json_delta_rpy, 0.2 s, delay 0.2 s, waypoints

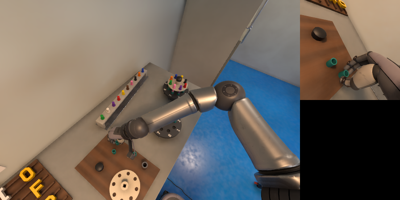R 562 -93 30, 0 0 -100, 94 34 0, 15, tips 12 26 104, 20 54 105, 5 53 105, -8 34 55. Base. Camera 354 31 630, 30 -54 -79, -82 -57 8

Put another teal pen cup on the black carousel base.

{"arm": {"position": {"x": -1.3, "y": -0.7, "z": 9.2}, "grip": 0.12, "thumb": {"thumb_x": 0.1, "thumb_y": 0.0, "thumb_z": 0.0}, "index": {"index_x": 0.1, "index_y": -7.0, "index_z": 0.1}, "middle": {"middle_x": 0.0, "middle_y": -2.0, "middle_z": -0.6}, "ring": {"ring_x": 0.0, "ring_y": 0.0, "ring_z": 0.1}}, "base": {"forward": -0.2, "left": -0.3, "turn_left": 0.0}}
